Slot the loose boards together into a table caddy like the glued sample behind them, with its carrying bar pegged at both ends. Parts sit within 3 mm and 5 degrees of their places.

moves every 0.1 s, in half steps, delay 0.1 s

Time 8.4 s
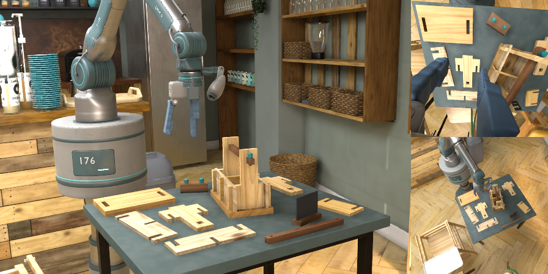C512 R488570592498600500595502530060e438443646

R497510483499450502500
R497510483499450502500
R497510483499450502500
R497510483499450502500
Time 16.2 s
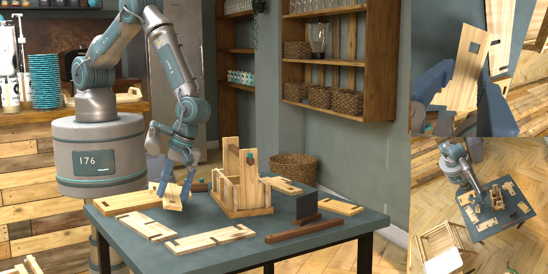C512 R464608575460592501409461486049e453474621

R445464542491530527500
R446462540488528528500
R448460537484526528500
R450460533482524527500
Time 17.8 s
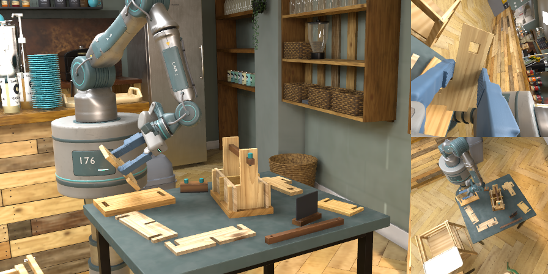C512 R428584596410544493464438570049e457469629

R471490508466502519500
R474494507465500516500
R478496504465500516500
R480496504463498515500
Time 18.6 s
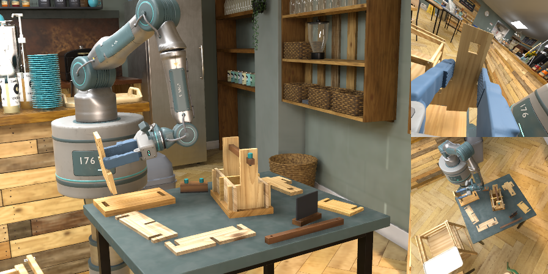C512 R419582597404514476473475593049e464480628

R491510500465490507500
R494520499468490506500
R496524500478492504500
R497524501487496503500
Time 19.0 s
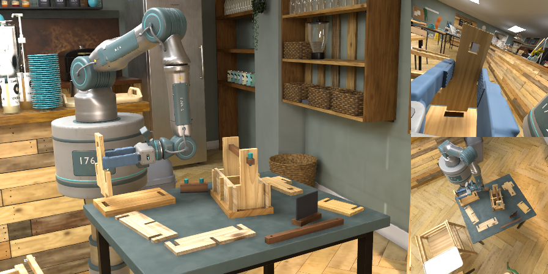C512 R418585596406502467467497594049e469488627

R497518501496498500500
R497510501
hold
hold
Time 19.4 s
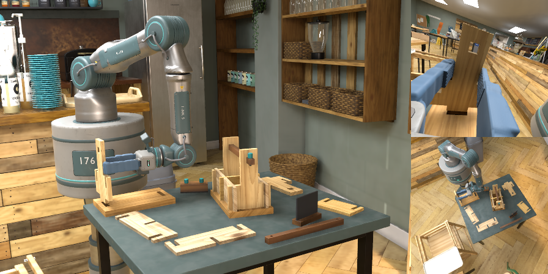C512 R418589596406500466466499594049e471494626

hold
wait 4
R500502504
R501506507
R499508506
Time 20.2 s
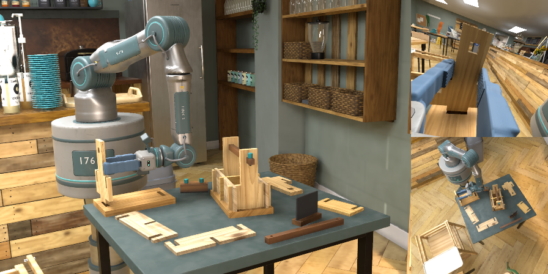C512 R418590596406500466466499594049e471495626

R497510505
R498510504
R499506502
R499504502
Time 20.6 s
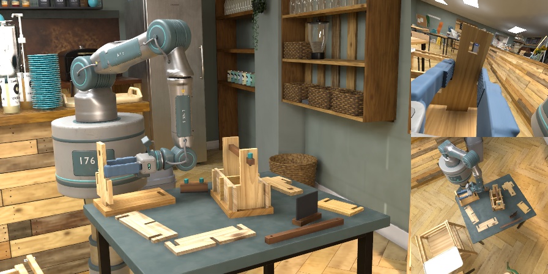C512 R418592597406500466466500594049e472497626

hold
hold
hold
R499502502
R499508502
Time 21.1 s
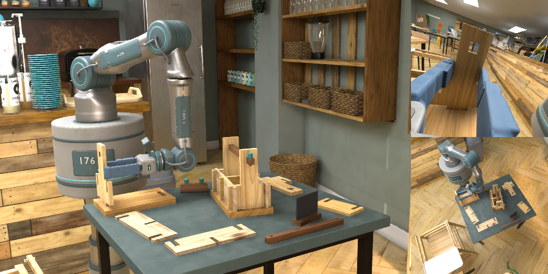C512 R418592597406500466466499594049e472498626

R499512502
R499510502498502499500
R498508504
R498504504500500500500
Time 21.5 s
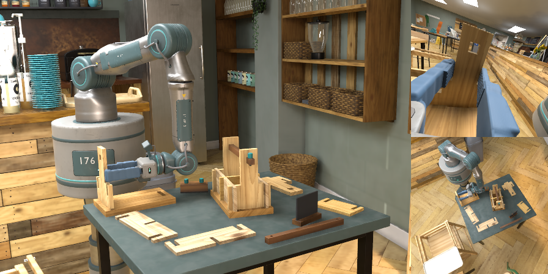C512 R419595597406500467467500594049e473500626

R496502503
R496502503
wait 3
R496500503500500500513
hold
hold
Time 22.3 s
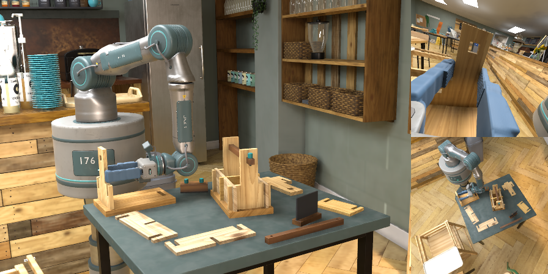C512 R419595597406499466466500594049e473501626

hold
hold
R502494505
R509490509
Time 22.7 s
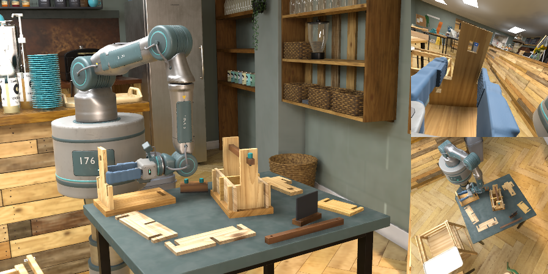C512 R418596597406499466466499594062e473501626

R524482514
R539470520
R544444520503502499500
R540420518506502496497
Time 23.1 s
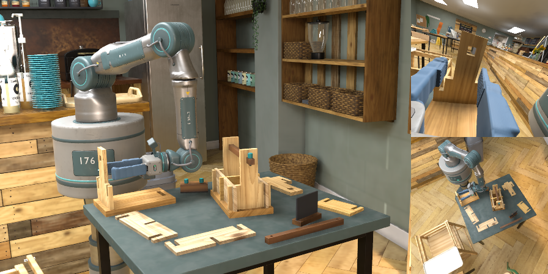C512 R424592599406499466466499594062e475498630

R531404514514504494497
R530402511521504493500
R537424512531506491500
R546450514537504489500
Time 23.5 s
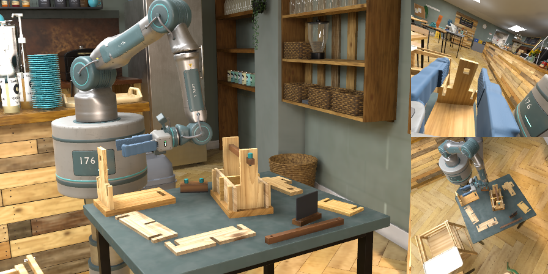C512 R432574602405507468468491594059e471478638

R555474514540502487500
R560486515541500485500
R562494515542498483500
R564494515542496483500
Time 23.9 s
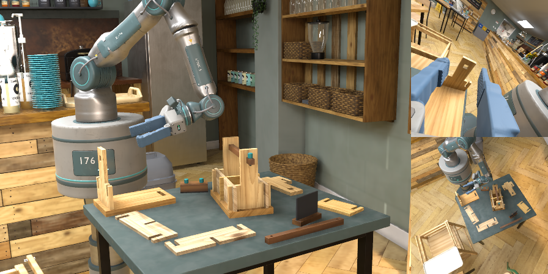C512 R443567605407525474467467589059e467467645

R566492515540492482500
R571490515539490480500
R574488517538488479500
R577486516536486478500
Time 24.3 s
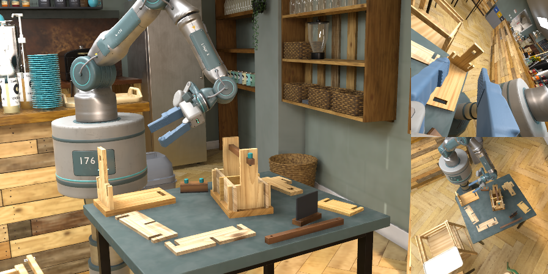C512 R458566608412543480457447573059e465462650

R579484517536482478500
R581482516536480478500
R583480517534480477500
R585478518532478476500
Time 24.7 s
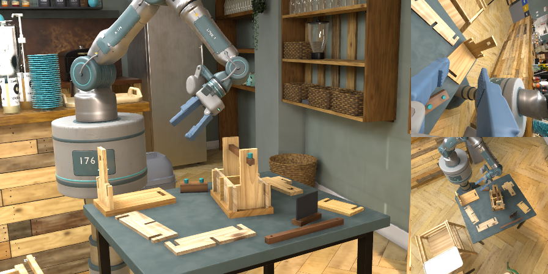C512 R475563611423561484440438551059e464458654

R587480519530476475500
R589486518528474476500
R589504518526472475500
R591522519524470474500
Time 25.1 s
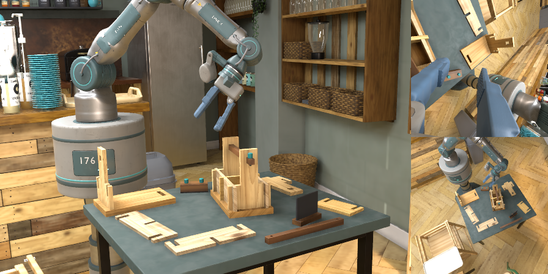C512 R494560615437577488423441525059e464456657

R593534520522470473500
R595540521522468475500
R597542522520468474500
R595546521518466473500
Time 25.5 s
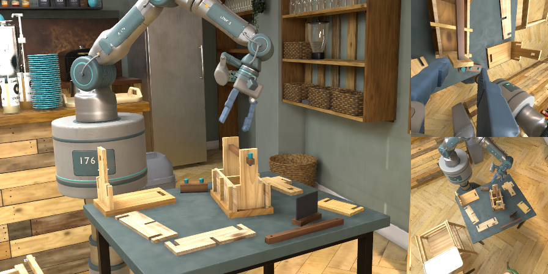C512 R514566618454588490411454497059e468460658

R588558520515468474500
R582574519513470475500
R576596518510472476500
R570610517508474479500
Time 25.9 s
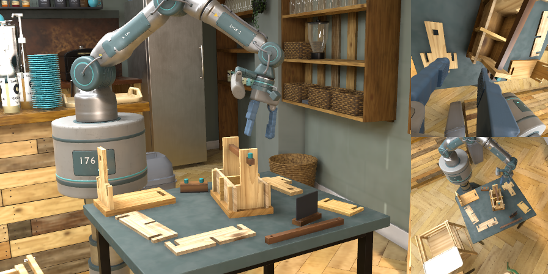C512 R534579622472596492409471471059e475468658

R563612516505476480500
R557604515505478482500
R538582513503484486500
R521558508501490489500
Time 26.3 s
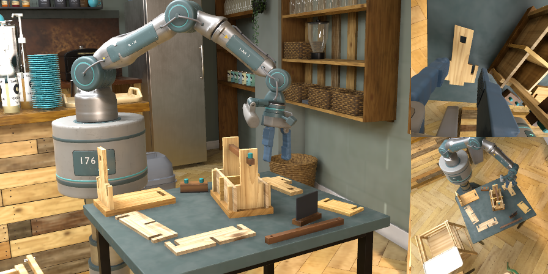C512 R548601626486599494413485453059e483482657

R507532504501496494500
R501514503
R497506501
hold
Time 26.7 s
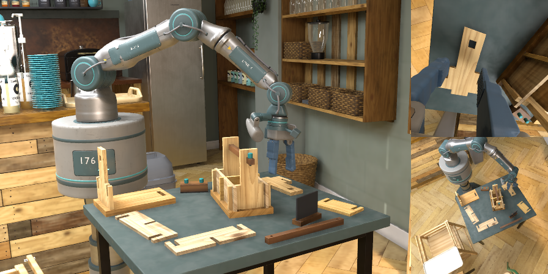C512 R552610627491599494415489449059e486488657

hold
hold
hold
R497506501
R498520499
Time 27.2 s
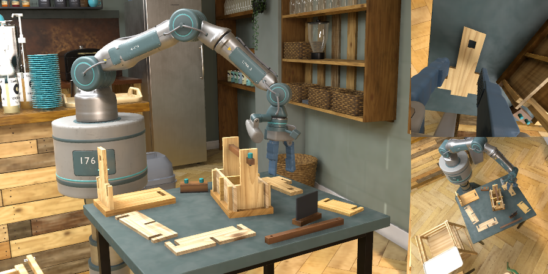C512 R551610626491599494414489449059e486488657

R499534497
R501542498500502500500
R500542500
R501534503500500500500
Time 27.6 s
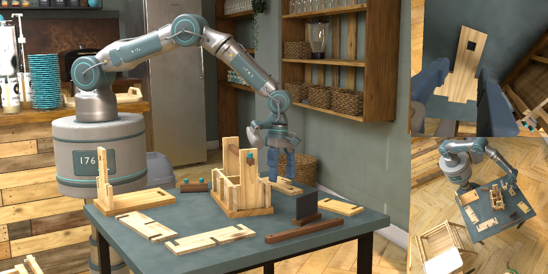C512 R552617626491599494414489450059e487493656

R501520503
R500510504
R499502502
hold
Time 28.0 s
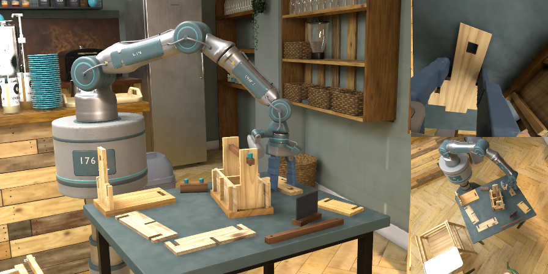C512 R552623626490599495414489450059e489498656

R497498501500500500479
hold
hold
hold
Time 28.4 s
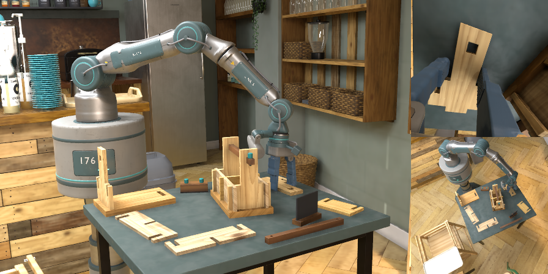C512 R552623626491599495414489450059e489498655

R497498501
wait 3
R497488501
R496476503
R492454503499502502500
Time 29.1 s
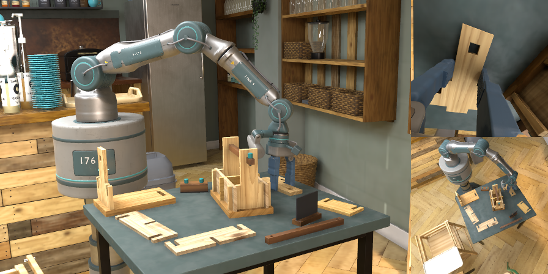C512 R552622626490599495414489450049e489498655

R485434504498506504500
R472412502498512508500
R456400503498516513500
R446392504496520516500
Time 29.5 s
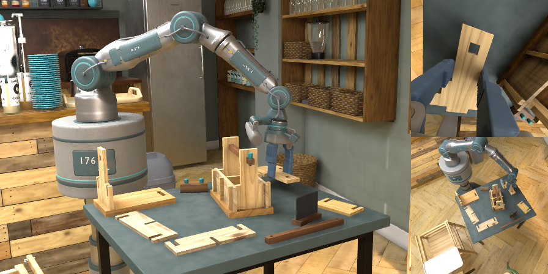C512 R549610626488599494412486454049e486488657

R442390504495522520500
R442390504495522520500
R440394503493524519500
R436402502492524521500
